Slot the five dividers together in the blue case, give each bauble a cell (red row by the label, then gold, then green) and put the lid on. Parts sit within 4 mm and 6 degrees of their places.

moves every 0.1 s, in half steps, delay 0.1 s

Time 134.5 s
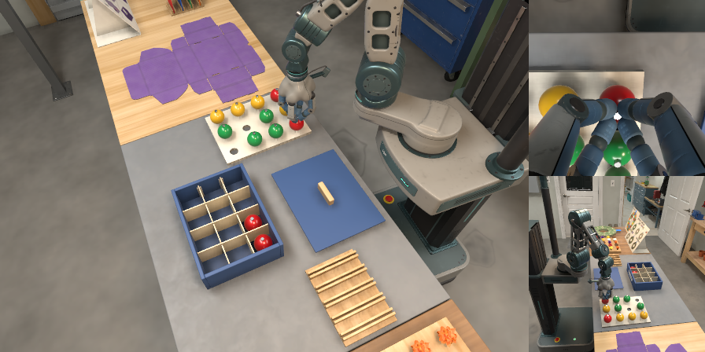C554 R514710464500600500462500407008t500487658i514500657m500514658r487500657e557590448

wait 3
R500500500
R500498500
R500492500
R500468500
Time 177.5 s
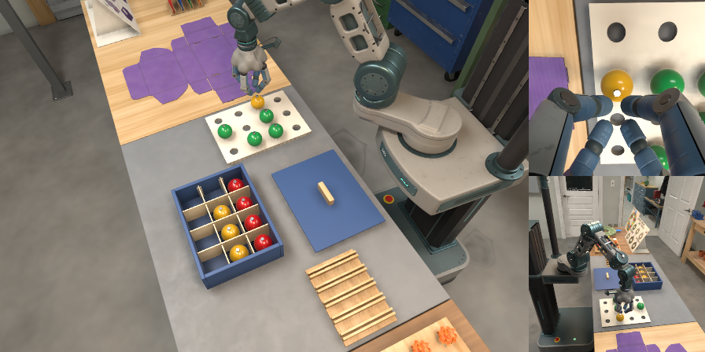C554 R479702490500600500462500408019t500481657i519500657m500519658r481500657e534600462

hold
R512520503
R521540509
R517546508
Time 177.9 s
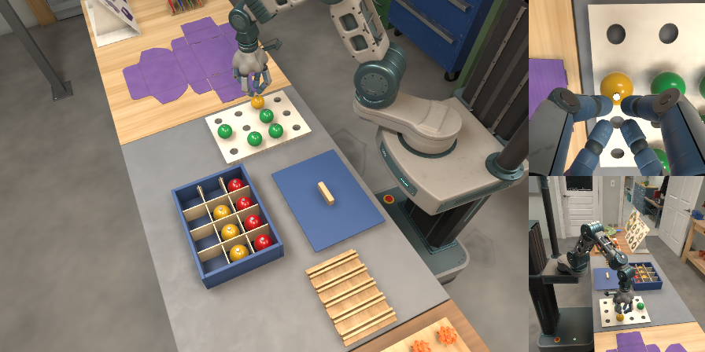C554 R480704490500600500462500408019t500481657i519500657m500519658r481500657e534600462

R506538503
R500522498
hold
hold
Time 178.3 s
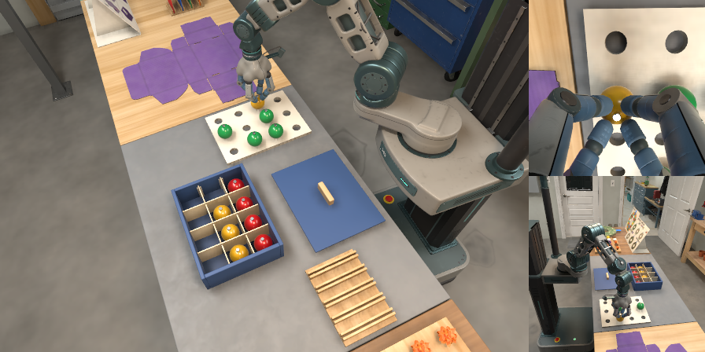C554 R482711491500600500462500408019t500481657i519500657m500519658r481500657e532602464

hold
Rt500505500i495500500m500494500r504500501
hold
Rt500505500i495500500m500494500r504500500
Ri495500500r506500500
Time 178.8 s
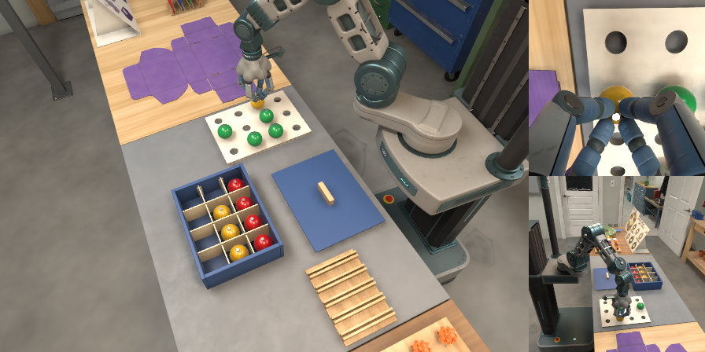C554 R482711491500600500462500408012t500484658i516500658m500516658r483500658e532602464

Rt500500499i495500500m500499499r506500500
Rt500499500i499500500r503500500
Rt500503499i495500497m500494497r504500497
hold
hold
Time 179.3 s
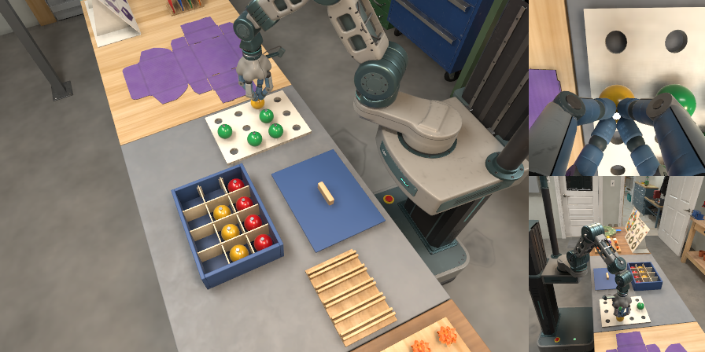C554 R482710491500600500462500408007t500486657i514500658m500513657r486500658e532602464

Ri496500498
hold
Rr502500499
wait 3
R500500500
hold
R500492500
R500468500
R500440498
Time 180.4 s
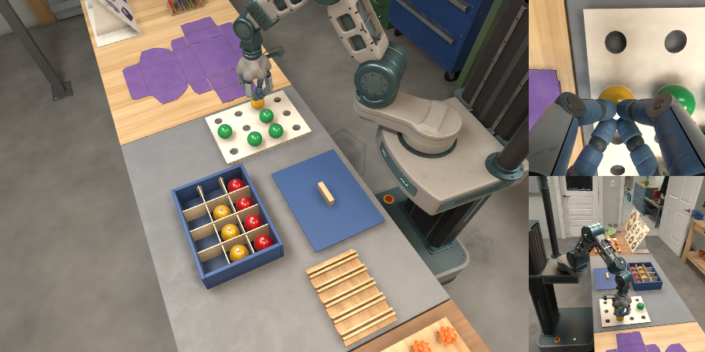C554 R482710491500600500462500408006t500487657i513500657m500512657r487500657e533602464

R494418481
R487410460
R476434429
R469464406
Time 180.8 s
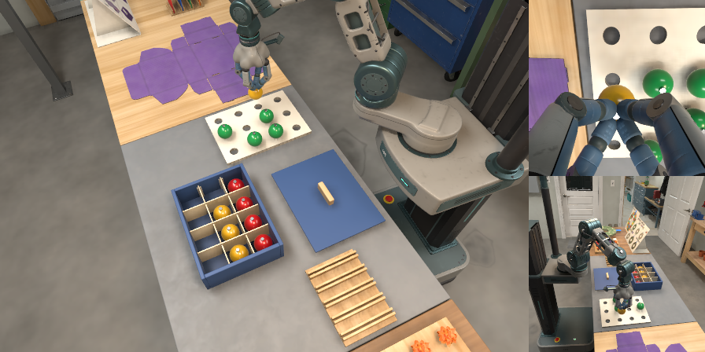C554 R480694487500600500462500408006t500487657i513500657m500512657r487500657e538597458

R465486393
R463496391
R463500391
R463500391
